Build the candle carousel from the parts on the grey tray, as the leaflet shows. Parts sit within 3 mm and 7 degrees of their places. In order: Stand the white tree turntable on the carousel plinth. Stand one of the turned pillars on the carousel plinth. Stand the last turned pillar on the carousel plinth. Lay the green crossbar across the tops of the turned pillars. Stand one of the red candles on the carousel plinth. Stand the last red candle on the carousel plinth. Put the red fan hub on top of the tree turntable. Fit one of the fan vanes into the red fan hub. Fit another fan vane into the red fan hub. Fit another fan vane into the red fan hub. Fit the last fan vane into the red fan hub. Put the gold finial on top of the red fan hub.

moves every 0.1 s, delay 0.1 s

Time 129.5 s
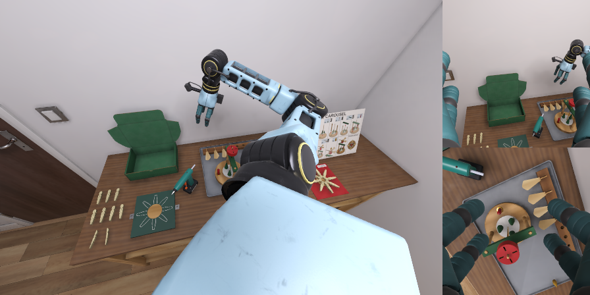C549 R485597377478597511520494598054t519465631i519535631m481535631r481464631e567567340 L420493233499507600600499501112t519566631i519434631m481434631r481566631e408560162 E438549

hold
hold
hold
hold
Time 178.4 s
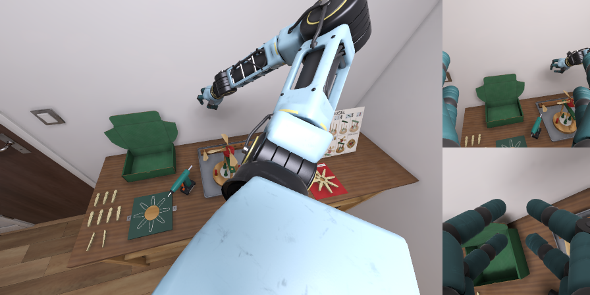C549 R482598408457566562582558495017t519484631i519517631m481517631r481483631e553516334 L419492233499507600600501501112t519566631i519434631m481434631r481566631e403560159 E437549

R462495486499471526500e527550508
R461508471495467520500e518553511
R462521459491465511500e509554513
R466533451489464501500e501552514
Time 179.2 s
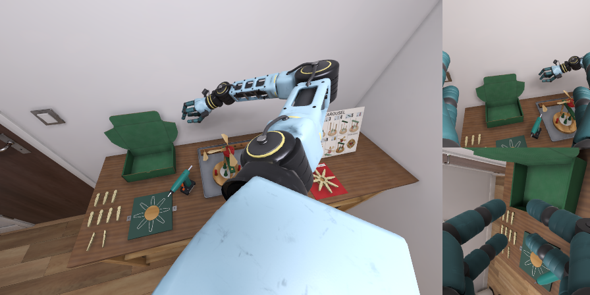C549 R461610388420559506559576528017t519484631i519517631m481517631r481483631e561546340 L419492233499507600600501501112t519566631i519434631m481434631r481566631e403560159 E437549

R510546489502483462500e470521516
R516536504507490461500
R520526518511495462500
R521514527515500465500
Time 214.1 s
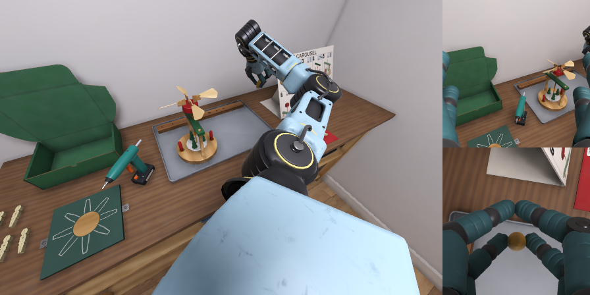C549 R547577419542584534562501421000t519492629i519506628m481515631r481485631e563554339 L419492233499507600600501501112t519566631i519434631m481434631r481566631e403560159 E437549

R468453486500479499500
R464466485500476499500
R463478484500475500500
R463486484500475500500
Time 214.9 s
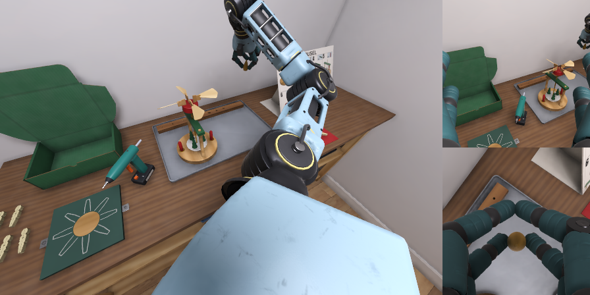C549 R526558412523584550591500458000t519492629i519506628m481515631r481485631e561552340 L419492233499507600600501501112t519566631i519434631m481434631r481566631e403560159 E437549

R466499481499474501500e502504497
R467500480499474501500e502504497
R469500478499475500500e503505497
R469499477500475500500e502503498
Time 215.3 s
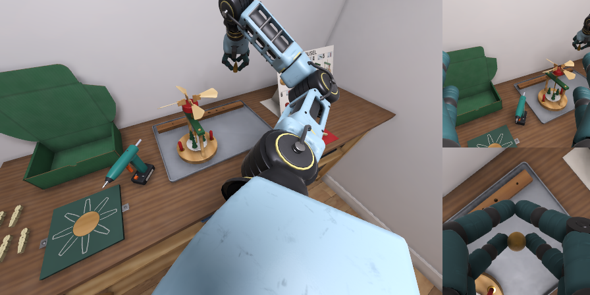C549 R514557407508584554599500485000t519492629i519506628m481515631r481485631e562552340 L419492233499507600600501501112t519566631i519434631m481434631r481566631e403560160 E437549

R470499475500474500500
R472499474500474501500
R473500473499474501500
R474500473499474501500
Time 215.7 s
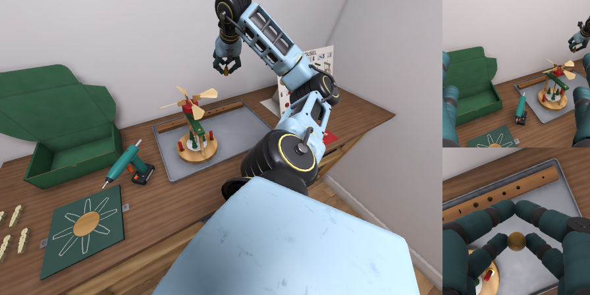C549 R504558400493584554599499513000t519492629i519506628m481515631r481485631e564554339 L419492233499507600600501501112t519566631i519434631m481434631r481566631e403560160 E437549

R475499472499474500500
R475499471500474500500
R476499469500474500500
R477499468500474501500
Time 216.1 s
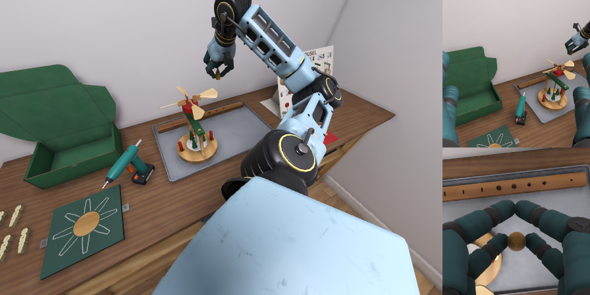C549 R496558391479584550592499540000t519492629i519506628m481515631r481485631e565554338 L419492233499507600600501501112t519566631i519434631m481434631r481566631e403560160 E437549

R478499468499475501500e501505499
R478499468499475501500
R479499467499474500500
R479499466500474500500
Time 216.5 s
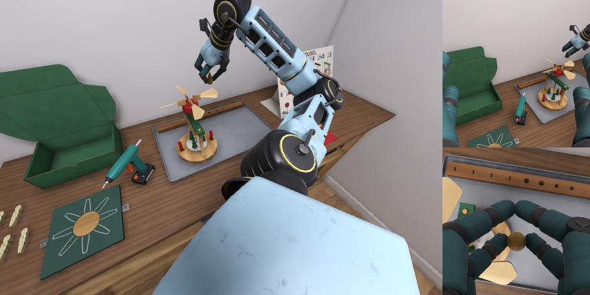C549 R488557382466584542577500563000t519492629i519506628m481515631r481485631e566555337 L419492233499507600600501501112t519566631i519434631m481434631r481566631e403560160 E437549

R480499465500474500500
R480499465500474500500
R481500465499474500500
R481500466499475500500
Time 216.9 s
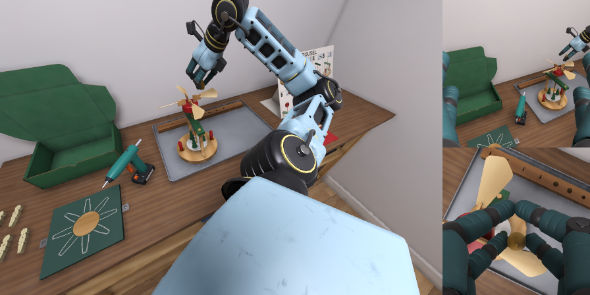C549 R481557371456584531557499582000t519492629i519506628m481515631r481485631e565555337 L419492233499507600600501501112t519566631i519434631m481434631r481566631e403560160 E437549

R484500471499479501500
R488499477500483501500
R493499485500489501500
hold
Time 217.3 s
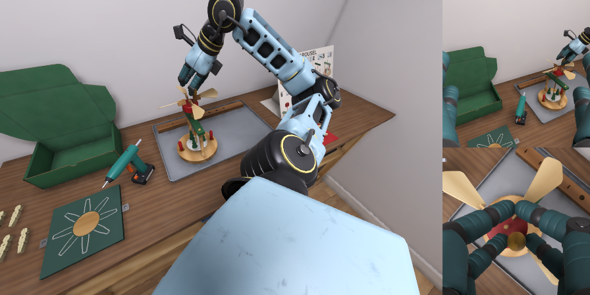C549 R475557361449584519535500594000t519492629i519506628m481515631r481485631e565555338 L419492233499507600600501501112t519566631i519434631m481434631r481566631e403560160 E437549

hold
hold
hold
R500500499
R498501499500500499500
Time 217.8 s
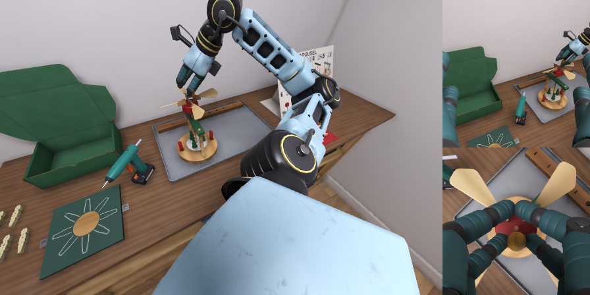C549 R474557359448584517530500595000t519492629i519506628m481515631r481485631e564555338 L419492233499507600600501501112t519566631i519434631m481434631r481566631e403560160 E437549

R496502500
R495503501499500499500
R494503501499500499500
R494503501
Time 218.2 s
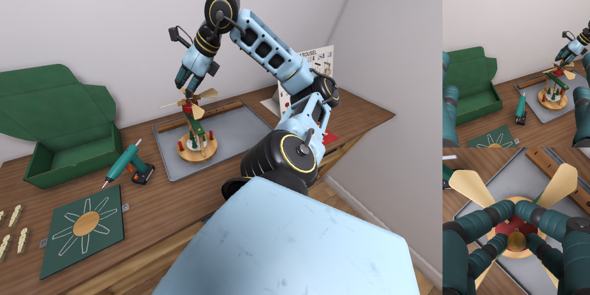C549 R473558360449584516530500595000t519492629i519506628m481515631r481485631e564554339 L419492233499507600600501501112t519566631i519434631m481434631r481566631e403560160 E437549

R495503500
R496504500500500499500
R498505499
R500506499
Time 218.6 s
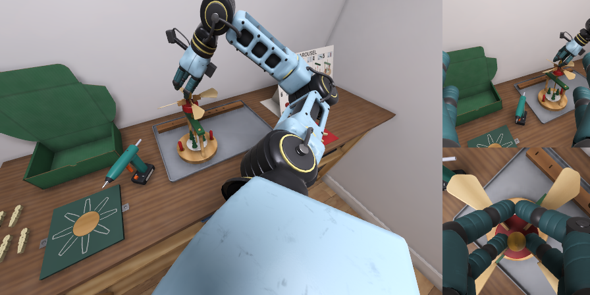C549 R471559360450585516530501595000t519492629i519506628m481515631r481485631e562554340 L419492233499507600600501501112t519566631i519434631m481434631r481566631e403560160 E437549

R501506499
R501507499
R501507499
R501507499
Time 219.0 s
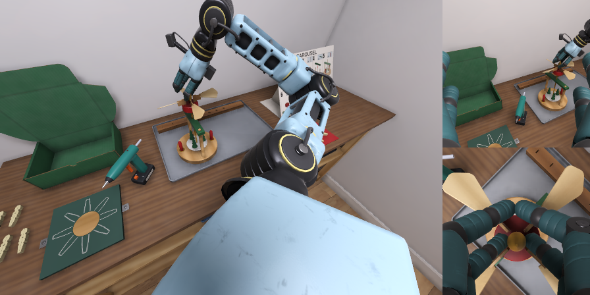C549 R471561360450585516530500595000t519492629i519506628m481515631r481485631e563554339 L419492233499507600600501501112t519566631i519434631m481434631r481566631e403560160 E437549

R501507499
R501505499
hold
hold
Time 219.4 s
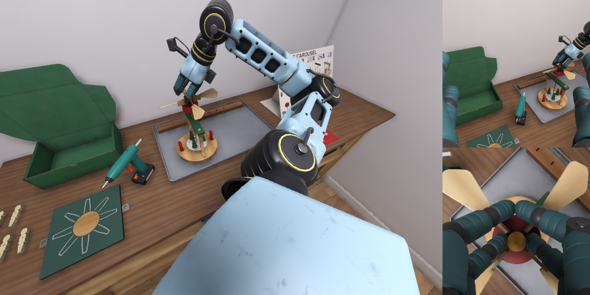C549 R471564360450585516530500595000t519492629i519506628m481515631r481485631e564554339 L419492233499507600600501501112t519566631i519434631m481434631r481566631e403560160 E437549

hold
Ri500499500
Rt500494502i500506502m500498499r500502499
Rt500477503i500524504m500515501r500485501
